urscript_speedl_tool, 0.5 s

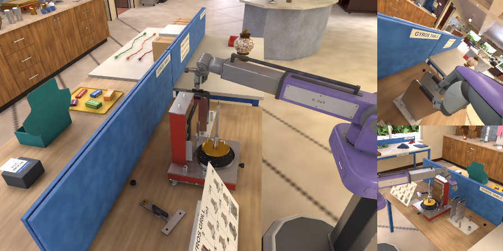R 43 662 1270, -6 100 7, -4 -7 100, 13, tips 15 33 122, 24 62 123, 6 62 123, -8 31 79, -18 32 71. Base. Camera 1021, 0 59 81, 100 1 0

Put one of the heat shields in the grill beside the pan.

speedl(in_tool([0.015, 0.059, 0.063, 0.10, -0.12, 0.46]), a=5)
rq_move(218)
set_thumb([0.000, 0.000, 0.000])
set_index([0.000, 0.000, 0.000])
set_middle([0.000, 0.000, 0.000])
set_ring([0.000, 0.000, 0.000])
set_little([0.000, 0.000, 0.000])
set_base([0.000, 0.000, 0.000])
